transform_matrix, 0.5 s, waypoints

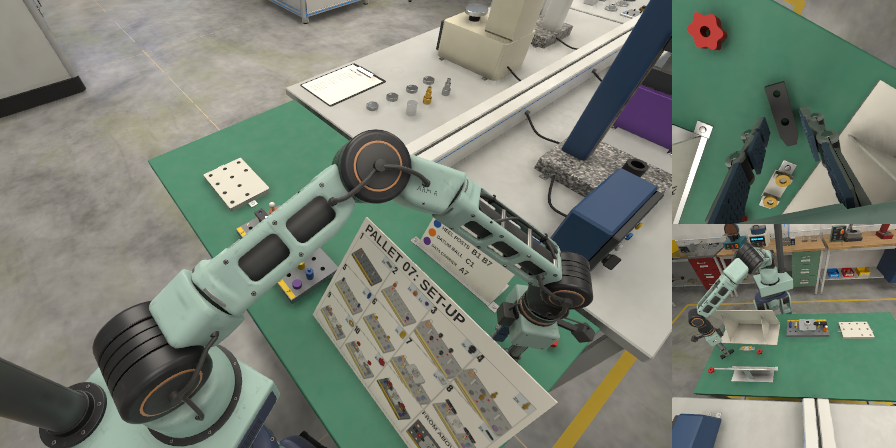R 411 -448 906, 0 0 -100, -96 -29 0, 42. Base. Camera 11 -274 1655, 56 31 -77, 47 -88 -2
matrix: 0.286 -0.958 0.001 0.411 -0.958 -0.286 -0.001 -0.448 0.001 -0.001 -1.000 0.906; gripper: 0.042
base: 0.000 0.000 0.000

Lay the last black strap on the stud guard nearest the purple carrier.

matrix: 0.277 -0.961 0.002 0.412 -0.961 -0.277 -0.003 -0.448 0.003 -0.001 -1.000 0.886
